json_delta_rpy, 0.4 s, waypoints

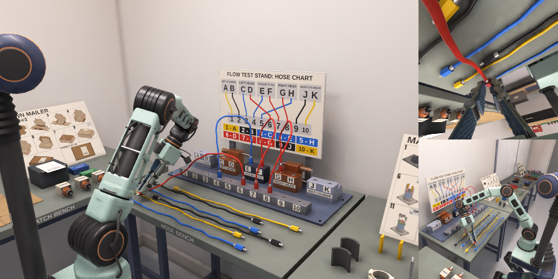R 371 260 49, -59 25 -77, -38 -92 0, 14. Base. Camera -341 -709 572, 71 64 -29, 66 -75 -4

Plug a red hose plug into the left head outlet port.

{"arm": {"position": {"x": 87.1, "y": -26.0, "z": 47.6}, "rotation": {"roll": -10.5, "pitch": -23.0, "yaw": -0.2}, "grip": 0.00}, "base": {"forward": 0.0, "left": -0.1, "turn_left": 0.0}}
